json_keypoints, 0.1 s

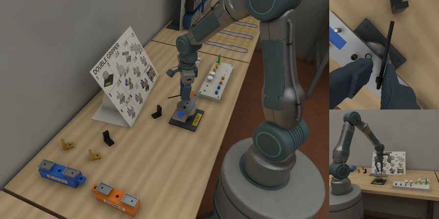R 454 -124 976, 1 -2 -100, 67 -74 2, 18. Base. Camera 11 661 1695, 42 -61 -67, -81 -59 3
{"arm": {"points": [452.3, -121.8, 1095.8, 441.0, -109.9, 975.5, 466.5, -138.1, 976.3]}, "base": [0.0, 0.0, 0.000]}

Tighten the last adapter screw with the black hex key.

{"arm": {"points": [452.5, -123.0, 1095.7, 441.3, -111.0, 975.3, 466.8, -139.2, 976.1]}, "base": [-0.1, -0.1, 0.000]}
